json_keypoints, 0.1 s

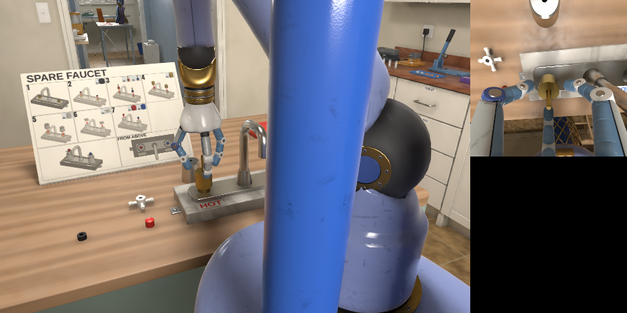R 483 79 945, 1 -1 -100, -54 -84 0, 53, tips 0 -34 147, 31 18 147, -30 17 147. Base. Camera -218 254 1290, 86 -31 -41, -34 -94 -1
{"arm": {"points": [481.1, 80.1, 1064.6, 502.5, 109.9, 944.6, 462.5, 48.4, 944.6], "thumb": [0.0, -34.5, 146.7], "index": [30.6, 17.7, 146.6], "middle": [-29.7, 16.9, 146.9]}, "base": [0.0, 0.0, 0.000]}

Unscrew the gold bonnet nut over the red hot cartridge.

{"arm": {"points": [482.0, 79.8, 1050.8, 501.5, 108.1, 931.0, 464.8, 51.8, 930.6], "thumb": [0.0, -30.5, 146.2], "index": [25.7, 14.8, 145.1], "middle": [-24.8, 14.0, 145.4]}}
